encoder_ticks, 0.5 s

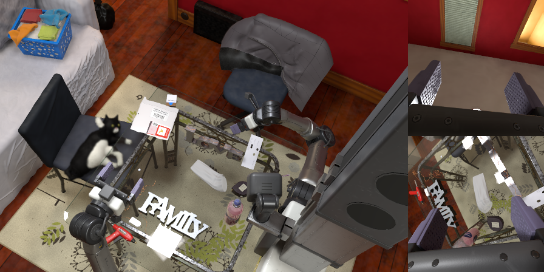R joints -5 68 36 132 -100 95 53, 379 -446 1131, 56 11 -82, -28 -90 -32, 94. L joints 86 24 -29 79 -59 69 -27, 555 98 1468, 0 -100 0, 100 0 0, 94. Torso joints 341. Base. Camera 191 420 2482, 19 -47 -86, -88 -46 6
1995,2819,2463,3554,910,3129,2647,94,3029,2316,1722,2942,1375,2837,1740,94,341,0,0,2048

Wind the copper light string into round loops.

2135,2744,2232,3462,823,3064,2625,94,3028,2317,1722,2944,1375,2836,1740,94,342,0,0,2048
